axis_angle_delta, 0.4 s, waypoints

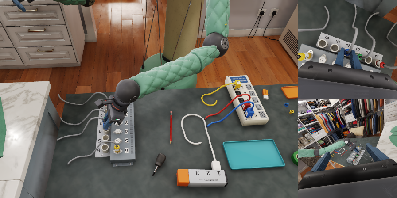R 878 -108 422, 16 98 -11, 98 -17 -13, 110. L 982 305 67, 39 -32 -86, -64 -76 0, 19. Camera 1288 761 855, -51 -39 -77, -61 79 1

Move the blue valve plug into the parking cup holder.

right position: 0.0 0.0 0.0; rotation: 0.60 -0.78 -0.16 0.1
left position: 0.0 -0.1 -1.8; gripper: 0.0
